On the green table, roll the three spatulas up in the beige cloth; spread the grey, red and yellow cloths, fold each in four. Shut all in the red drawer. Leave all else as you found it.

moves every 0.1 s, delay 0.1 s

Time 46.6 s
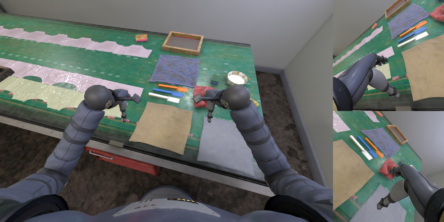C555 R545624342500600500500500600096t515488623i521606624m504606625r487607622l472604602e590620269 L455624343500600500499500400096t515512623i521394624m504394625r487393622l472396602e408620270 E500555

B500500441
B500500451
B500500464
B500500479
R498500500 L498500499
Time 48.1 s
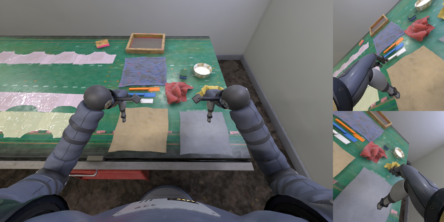C555 R545624343500600500500500600096t515488623i521606624m504606625r487607622l472604602e590620269 L454624343500600500499500400096t515512623i522395624m504394625r488413623l472403606e408620270 E500555

Lr502521459l504537454
Ll501508468
Ll500499486
Lt500499501i500503501m500502500r500499494l501499494
L500501505t500490501i500513501m500510500
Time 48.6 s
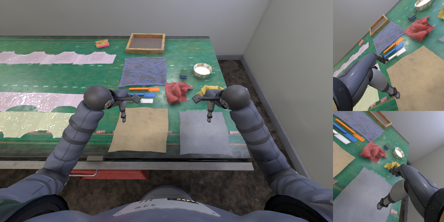C555 R545624343500600500500500600096t515488623i521606624m504606625r487607622l472604602e590620269 L454624343500600500499500400096t515512623i523395624m506394625r490461571l478461562e408620270 E500555

L499502511t500488501i500514501m500512500
L499504518500501500500t500485501i501511500m500512500
L499506524t500487500i501510500m500512500
L499507526500501500500t500487500i500511500m500512500
L499508526t500487500i500511500m500512500
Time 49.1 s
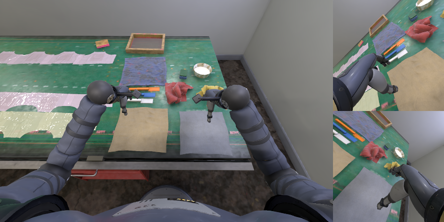C555 R545624343500600500500500600096t515488623i521606624m504606625r487607622l472604602e590620269 L454626351500600500498500400070t515495625i524412626m506410625r490460566l479461559e409619274 E500555

L499510525501501500500t500488500i500511500m500512500
L499511524t500490500i500505500m500511500
L498511522t500498500i500506500m500505500
L499512522500501500500t500498500m500504500
L499513521t500498499i500503499
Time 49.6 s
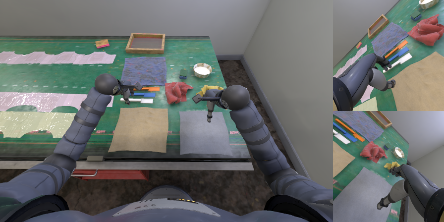C555 R545624343500600500500500600096t515488623i521606624m504606625r487607622l472604602e590620269 L453632364500600500497500400038t515479624i524426626m506427625r490460566l479461559e412618280 E500555

L499513520t500501500i500501500m501501500
L499513519t500498500i500502500m500501500
L500515519t500501500i500500501
L500517518t500499500i500500499
L499519517i500499500
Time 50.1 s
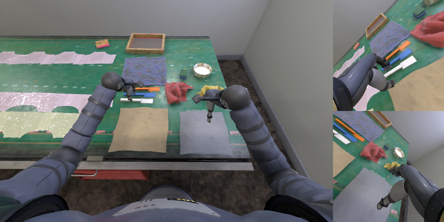C555 R545624343500600500500500600096t515488623i521606624m504606625r487607622l472604602e590620269 L453639376500600499496499400034t515478624i524429626m506429625r490460566l479461559e416616285 E500555

L499521516t500499500m500499500
L499521515
L499519513
L500516509
L500509505
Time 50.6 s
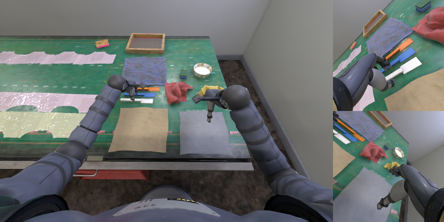C555 R545624343500600500500500600096t515488623i521606624m504606625r487607622l472604602e590620269 L452651385500600499496499400035t515478624i524428626m506428625r490460566l479461559e420616288 E500555

L500503502
hold
hold
L500504500
L500510500500501500500
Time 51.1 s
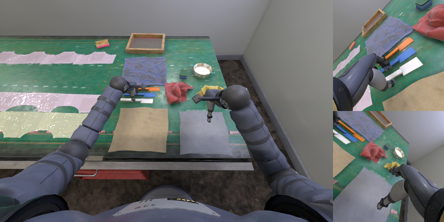C555 R545624343500600500500500600096t515488623i521606624m504606625r487607622l472604602e590620269 L453653386500600500496500400035t515478624i524428626m506428625r490460566l479461559e421616288 E500555

L500512501
L499511501
L500506500
hold
L500500500
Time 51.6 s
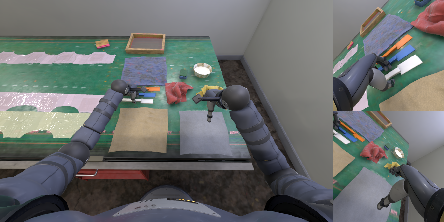C555 R545624343500600500500500600096t515488623i521606624m504606625r487607622l472604602e590620269 L453658386500600500495500400035t515478624i524428626m506428625r490460566l479461559e421616288 E500555

hold
L500500500
L500501500
L500503500
L500504500
L500504500
L500504500
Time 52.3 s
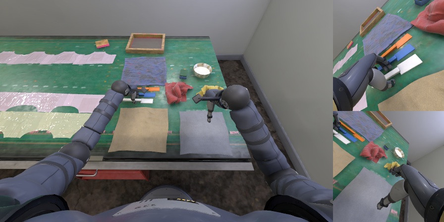C555 R545624343500600500500500600096t515488623i521606624m504606625r487607622l472604602e590620269 L452660386500600500495500400035t515478624i524428626m506428625r490460566l479461559e422616288 E500555

L500504500
L500504500
L500506499
L500507499m501500500
L500500500
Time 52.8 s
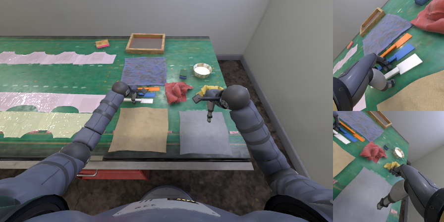C555 R545624343500600500500500600096t515488623i521606624m504606625r487607622l472604602e590620270 L452661387499600501495501400035t515478624i524428626m506429625r490460566l479461559e422617288 E500555

hold
hold
L500501500500500500500
hold
Lm500499501
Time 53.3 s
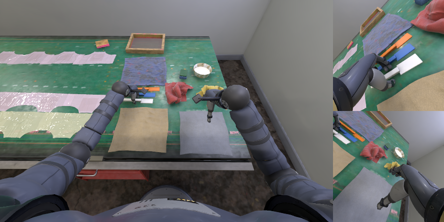C555 R545624343500600500500500600096t515488623i521606624m504606625r487607622l472604602e590620269 L452661387499600501495501400034t515478624i524428626m507429625r490460566l479461559e422617288 E500555

L500501499t500496501i500506500m500504501
Lt500496500
Lt500495500i500506500m500506500
Lt500494500i500506500m500506500
Li500506500m500506500
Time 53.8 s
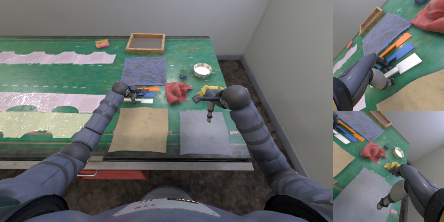C555 R545624342500600500500500600096t515488623i521606624m504606625r487607622l472604602e590620269 L452661386499600500495500400024t515473624i524435626m507434626r490460566l479461559e422617287 E500555

Lt500495500i500507500m500506500
Lt500495500i500507500m500506500
Lt500498499i500502499m500502499
Lt500491497i499504498m499504498r500500499l500500499
Lt501484495i498506497m499506496r500500497l500500497
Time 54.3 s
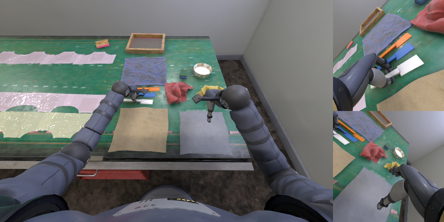C555 R545624343500600500500500600096t515488623i521606624m504606625r487607622l472604602e590620269 L453661386499600500495500400016t515471625i524441626m507440626r490460566l479461559e422617287 E500555

Lt502481494i498509497m499508496
Lr500500497l501499497
Lr500500497
Lr500500497l501499498
Lr500500497l500500498
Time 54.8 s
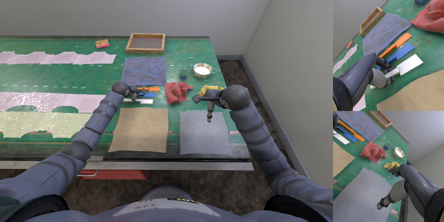C555 R545624343500600500500500600096t515488623i521606624m504606625r487607622l472604602e590620269 L453661386499600500495500400013t515469624i524441626m506441625r490460561l479460555e422617287 E500555

hold
L500499500r500499497l500500498
hold
hold
L501491499r500499498l500499499
L501483498
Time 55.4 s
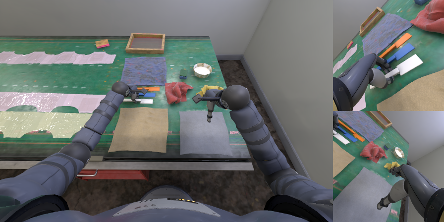C555 R545624343500600500500500600096t515488623i521606624m504606625r487607622l472604602e590620269 L453660386499600500495500400013t515469624i524441626m506441625r490459558l479460552e422617287 E500555

L502480495
L503480490r499499499l500499499
L505482481499499500500
L507485473
L509489468
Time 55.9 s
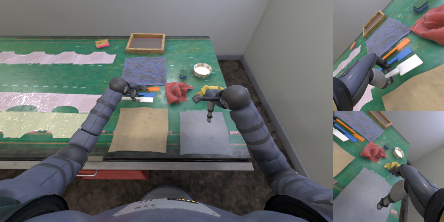C555 R545624342500600500500500600096t515488623i521606624m504606625r487607622l472604602e590620269 L455650380500600500496500400013t515469624i524441626m506441625r490458556l478458551e420617285 E500555

L510492465500499500500
L509495465
L509498467
L509501466
L509504465
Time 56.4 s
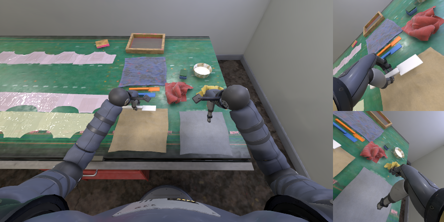C555 R545624343500600500500500600096t515488623i521606624m504606625r487607622l472604602e590620269 L460647361500600500497500400013t515469624i524441626m506441625r490458556l478458551e417623274 E500555

L509507465
L508508468500499500500
L507511475
L505514483
L502517491
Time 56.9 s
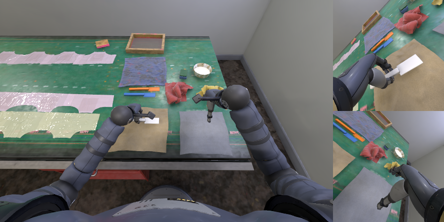C555 R545624343500600500500500600096t515488623i521606624m504606625r487607622l472604602e590620269 L464652344500600500498500400013t515469624i524441626m506441625r490458556l478458551e415628259 E500555

L501517496e497500494
L500511498499500500500
hold
hold
hold
L500501500
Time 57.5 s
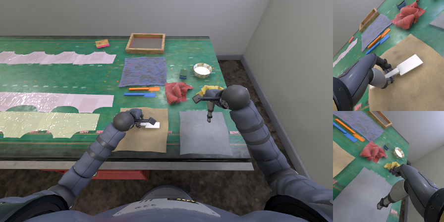C555 R545624343500600500500500600096t515488623i521606624m504606625r487607622l472604602e590620269 L464657343500600500498500400013t515469624i524441626m506441625r490458556l478458551e415628257 E500555

L500502500
L500503500
L501504500
L501504500
L500503500
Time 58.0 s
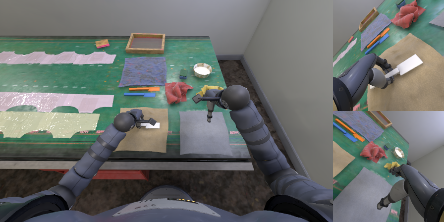C555 R545624343500600500500500600096t515488623i521606624m504606625r487607622l472604602e590620269 L464659343500600500498500400013t515469624i524441626m506441625r490458556l478458551e415628256 E500555

L500503500
L500504500
L500504500
L500503500
L500502500
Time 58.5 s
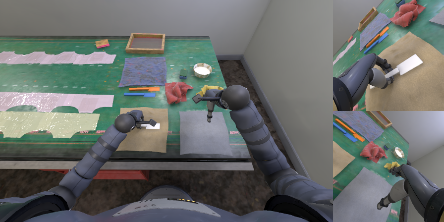C555 R545624343500600500500500600096t515488623i521606624m504606625r487607622l472604602e590620269 L464661343500600500498500400013t515469624i524441626m506441625r490458556l478458551e415628256 E500555

hold
hold
Lt500491498i499505499m500504499
Lt500499500i500501500m500501500
Lt500501500i500498500m500498500
Lt500502500i500497500m500497500
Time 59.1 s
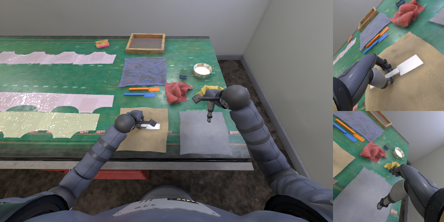C555 R545624343500600500500500600096t515488623i521606624m504606625r487607622l472604602e590620269 L464661343500600500498500400015t515470625i524441626m506440626r490458556l478458551e415628256 E500555

Lt500503500i500496500m500496500
Lt500506500i500490500m500492500r500501502l500501501
Lt500506500i500489500r501503503l501503503
Li500490500r500501506l500501504
Lt500501500i500494500r500500504l500501503
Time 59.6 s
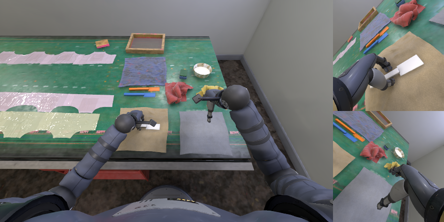C555 R545624343500600500500500600096t515488623i521606624m504606625r487607622l472604602e590620269 L464661343500600500498500400030t515476625i524431625m506432625r490460558l478460553e415628256 E500555

Lr500500503l500499504
Lt501499500r500500502l501501504
Li501500500r500500502l501501504
Lt500498500i500498500m500501500r500500504
Lt500494499i500502500m500503499r500500502l501500500
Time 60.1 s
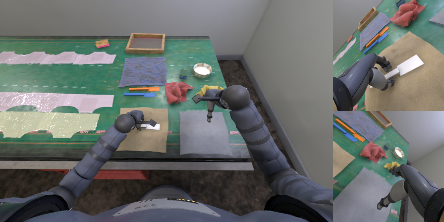C555 R545624343500600500500500600096t515488623i521606624m504606625r487607622l472604602e590620269 L464661343500600500498500400032t515476625i524428625m506432625r490460564l479461559e415628256 E500555

Lt500492498i499503500m500504499r500499498l501500497
Lr500500497
Lt500504501i500503500m500497501r500500502l500500501
L500496500i501503500r500500502l500500502
L500486500r500500502
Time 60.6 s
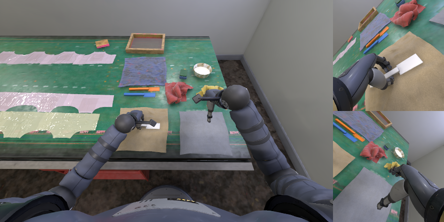C555 R545624343500600500500500600096t515488623i521606624m504606625r487607622l472604602e590620269 L464661343500600500498500400025t515472624i523430625m506433625r490460565l479461558e415628256 E500555

L499479501t500502500i500501500r500500501l500500501
L498478503
L498482510
L497486520
L495489529
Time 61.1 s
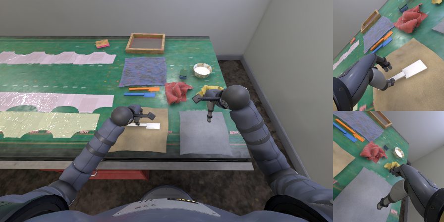C555 R545624343500600500500500600096t515488623i521606624m504606625r487607622l472604602e590620269 L463650348500600500498500400029t515475624i524432625m506431625r490460566l479461559e416627263 E500555

L493491537500499500500
L493493541
L493495541
L493497540
L494499538
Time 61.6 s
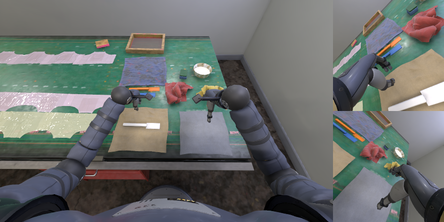C555 R545624342500600500500500600096t515488623i521606624m504606625r487607622l472604602e590620269 L460647367500600499499499400029t515475624i524432625m506431625r490460566l479461559e419623276 E500555

L494501538
L493503539
L494505538
L495507536
L496510530
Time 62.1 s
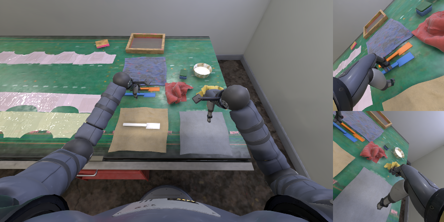C555 R545624342500600500500500600096t515488623i521606624m504606625r487607622l472604602e590620269 L456649390500600499499499400029t515475624i524432625m506431625r490460566l479461559e426613293 E500555

L497512521
L499515513
L500519506
L500516502
L500508500
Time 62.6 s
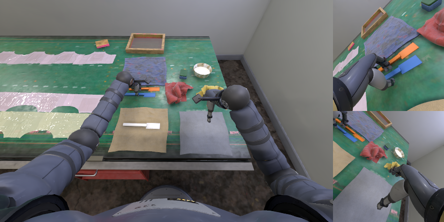C555 R545624343500600500500500600096t515488623i521606624m504606625r487607622l472604602e590620269 L456658397500600499499499400029t515475624i524432625m506431625r490460566l479461559e430611297 E500555

hold
hold
hold
L500502501
L499505501
L500506501
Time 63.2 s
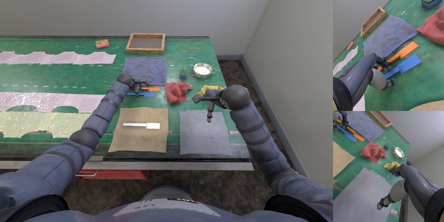C555 R545624343500600500500500600096t515488623i521606624m504606625r487607622l472604602e590620269 L456659398500600500499500400029t515475624i524432625m506431625r490460566l479461559e430611297 E500555

L500506501
L500504501
hold
hold
Lt500496500i500504500m500504500
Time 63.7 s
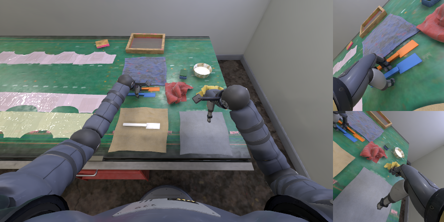C555 R545624343500600500500500600096t515488623i521606624m504606625r487607622l472604602e590620269 L456661398500600500499500400029t515475624i524432625m506431625r490460566l479461559e431611297 E500555

Lt500495500i500505500m500505500
Li500505500m500505500
Lt500496500i500505500m500505500
Lt500496500i500505500m500505500
Lt500496500i500505500m500506500
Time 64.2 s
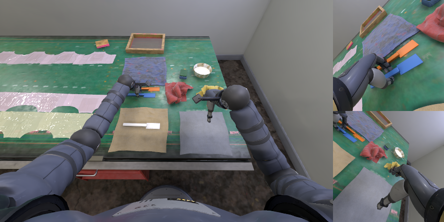C555 R545624343500600500500500600096t515488623i521606624m504606625r487607622l472604602e590620269 L456661398500600500499500400017t515470624i524438626m506438626r490460566l479461559e431611297 E500555

Lt500498499i500502499m500502499
Lt501491497i499504498m500504497r500500498l500500499
Lt501484495i499506498m500506497r500500497l501500497
Lt502482495i499507498m499507497r500500497
Li499508498r500500497l501499497
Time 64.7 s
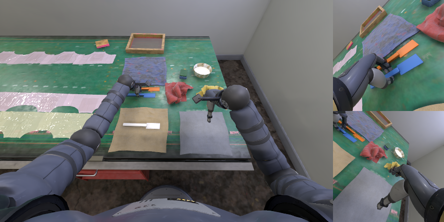C555 R545624342500600500500500600096t515488623i521606624m504606625r487607622l472604602e590620269 L456661398500600500499500400014t515468624i524440625m507440625r490460564l479461558e431611297 E500555

Li498509497m499509496r500500497
Lr500500497l500500498
Lr500500497l500500498
hold
Lr500499497l500499498
hold
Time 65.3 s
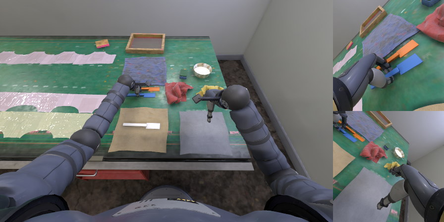C555 R545624343500600500500500600096t515488623i521606624m504606625r487607622l472604602e590620269 L456661398500600500499500400013t515468624i523440625m506440625r490460559l479460554e431611297 E500555

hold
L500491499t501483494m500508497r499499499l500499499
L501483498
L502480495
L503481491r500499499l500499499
